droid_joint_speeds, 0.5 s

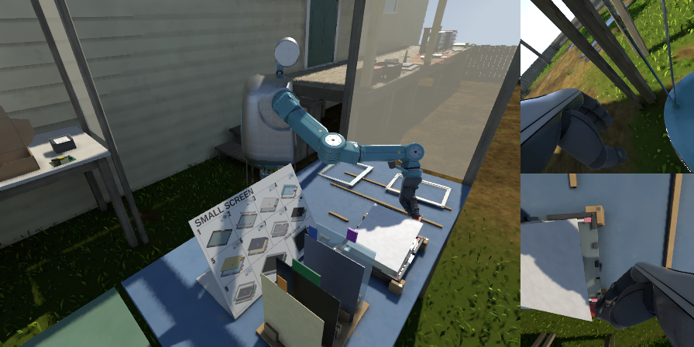R joints 52 62 -40 64 36 -88 -91, 438 -702 957, -6 -94 -34, 4 34 -94, 0, tips 15 41 124, 21 50 126, 2 50 124. L joints -32 33 -37 81 -89 -22 118, 90 256 563, 0 0 -100, -98 21 0, 40, tips 15 -19 125, 21 -75 125, 4 -75 126. Torso joints 329. Base. Camera -123 -1368 1552, 4 86 -50, 100 -7 -4

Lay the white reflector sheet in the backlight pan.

[0.03, -0.09, -0.02, -0.19, -0.03, 0.08, -0.04, 1.00, 0.000, 0.000, 0.000, 0.000, -0.003, -0.004, 0.000, -0.004, -0.003, 0.00, 0.00, 0.00, 0.00, 0.00, 0.00, 0.00, 0.58, 0.000, 0.000, 0.000, 0.000, 0.000, 0.000, 0.000, 0.000, 0.000, 0.000, 0.000, 0.000, 0.000]
